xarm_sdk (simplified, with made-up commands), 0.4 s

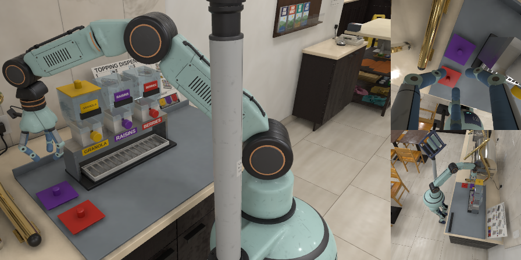R 496 343 193, 0 -1 -100, -8 -100 1, 43, tips 0 -30 147, 25 15 146, -25 15 146. Base. Camera -340 590 698, 61 -63 -49, -71 -70 1
arm.set_servo_cartesian([495.6, 342.6, 193.4, 179.5, 0.0, -4.6])
arm.set_gripper_position(256)
arm.move_thumb(0.0, -29.6, 146.6)
arm.move_index(25.5, 14.6, 146.4)
arm.move_middle(-25.4, 14.6, 146.2)
base.move(0.0, 0.0, 0.0)

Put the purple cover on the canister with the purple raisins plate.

arm.set_servo_cartesian([517.1, 338.9, 91.9, 180.1, -0.2, -3.1])
arm.set_gripper_position(261)
arm.move_thumb(0.0, -29.6, 146.4)
arm.move_index(26.7, 15.3, 146.2)
arm.move_middle(-26.5, 15.4, 146.0)
